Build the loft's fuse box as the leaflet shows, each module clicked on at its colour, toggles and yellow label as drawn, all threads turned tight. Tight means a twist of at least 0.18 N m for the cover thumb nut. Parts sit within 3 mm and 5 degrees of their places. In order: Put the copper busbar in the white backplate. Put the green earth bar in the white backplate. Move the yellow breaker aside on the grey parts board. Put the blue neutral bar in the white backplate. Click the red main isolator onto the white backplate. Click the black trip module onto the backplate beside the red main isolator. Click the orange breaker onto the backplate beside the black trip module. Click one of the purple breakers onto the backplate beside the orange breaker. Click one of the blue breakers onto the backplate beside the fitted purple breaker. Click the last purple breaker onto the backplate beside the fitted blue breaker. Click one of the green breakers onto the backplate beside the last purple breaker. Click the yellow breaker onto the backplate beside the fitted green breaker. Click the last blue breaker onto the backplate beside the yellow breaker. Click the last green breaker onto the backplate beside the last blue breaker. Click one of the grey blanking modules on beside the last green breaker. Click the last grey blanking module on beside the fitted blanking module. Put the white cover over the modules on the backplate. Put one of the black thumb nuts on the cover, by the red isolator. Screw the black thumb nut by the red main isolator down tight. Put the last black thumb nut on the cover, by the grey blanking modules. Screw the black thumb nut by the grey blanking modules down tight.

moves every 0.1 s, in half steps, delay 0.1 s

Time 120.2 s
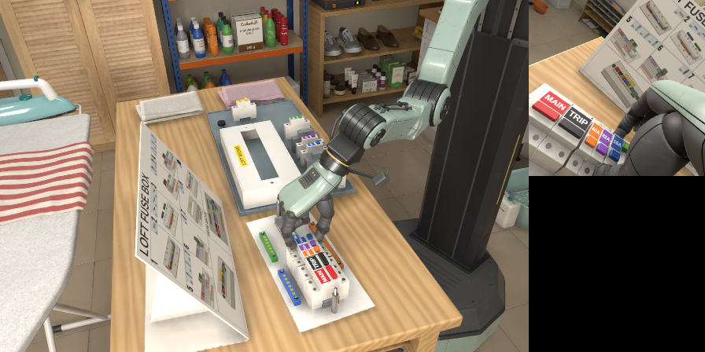C536 R514662417499600500406499466023t520527648i520584650m508554576r487552568e593628497

R502520502t502531491i505469490
R502504502
R502492502
R502490502
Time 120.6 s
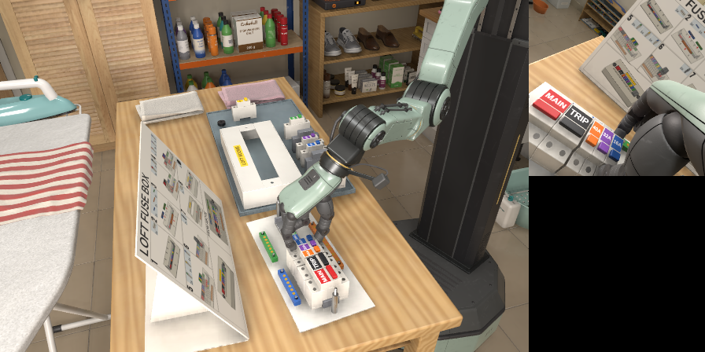C536 R514663418499600500406499466023t520527648i520584650m508554576r487552568e593628497

hold
Rt502529492i505471491
hold
Rt501521495i503479494
